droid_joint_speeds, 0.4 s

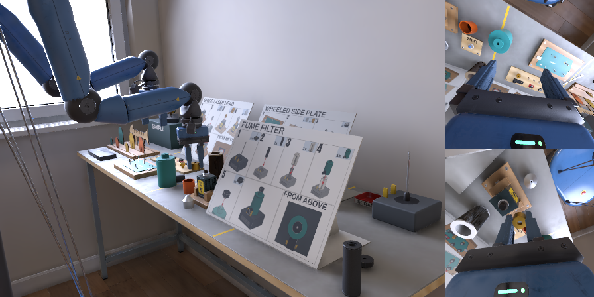R joints 17 3 93 0 -96 -71, 438 -324 880, 0 -1 -100, -81 59 0, 27. L joints -32 25 82 0 -107 32, 506 -53 990, 0 0 -100, 0 100 0, 94. Torso joints 803. Base. Camera -409 -1196 1208, 73 65 -23, 65 -76 -5

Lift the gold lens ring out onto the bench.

[-0.34, -0.10, -0.34, 0.01, 0.45, 1.88, 0.83, 0.00, 0.00, 0.00, 0.00, 0.00, 0.00, 0.00, 0.000, 0.000, 0.000, 0.000]
